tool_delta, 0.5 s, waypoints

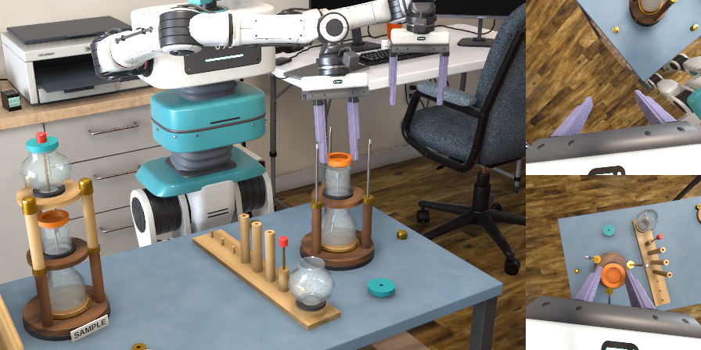R 144 553 1419, 5 97 -26, -98 0 -19, 54. L 355 521 1697, 0 100 0, -100 0 7, 100. Base. Camera 779, -1 39 92, 100 2 0

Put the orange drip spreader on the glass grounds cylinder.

R497501512501498500491 L500500500500500500500 B500500500
